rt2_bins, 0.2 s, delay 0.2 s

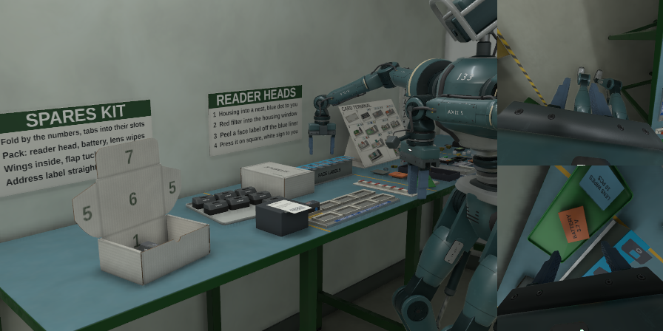R 262 -715 899, 1 1 -100, -99 17 -1, 76. L 340 223 981, 0 0 -100, 0 -100 0, 36. Base. Camera 1000 1392 1346, -19 -96 -22, -98 20 -2

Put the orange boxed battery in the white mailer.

0 127 124 109 129 128 130 78 128 128 128 128 128 128 171 128 128 128
